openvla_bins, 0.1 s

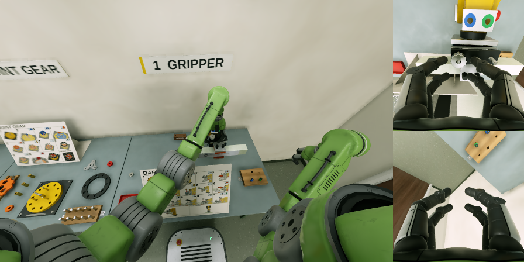R 489 144 602, 24 43 87, -71 -53 46, 24, tips 19 -20 147, 18 20 147, -18 20 147, -18 -20 146. L 87 40 696, 1 68 73, 100 -7 6, 42, tips 19 29 147, 18 -29 147, -18 -25 146, -18 26 147. Base. Camera 1614, 0 -66 -76

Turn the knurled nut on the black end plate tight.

128 128 128 128 128 128 49 128 128 128 128 128 128 128 128 128 128 128 128 130 127 128 130 111 107 78 128 128 128 128 128 128 128 128 128 128 128 128 128 128 128
